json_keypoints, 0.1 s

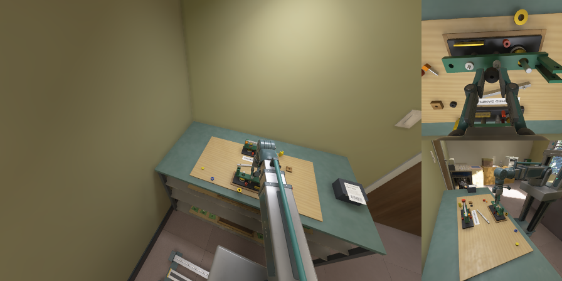R 570 129 129, 0 0 -100, 0 100 0, 24. Base. Camera 32 201 844, 68 27 -69, 37 -93 0
{"arm": {"points": [569.7, 129.6, 248.9, 569.8, 107.4, 129.0, 569.7, 151.2, 128.9]}, "base": [0.0, 0.0, 0.000]}

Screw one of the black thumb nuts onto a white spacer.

{"arm": {"points": [567.1, 140.8, 242.3, 568.1, 130.7, 122.3, 566.3, 150.6, 122.3]}, "base": [0.0, -0.2, 0.000]}
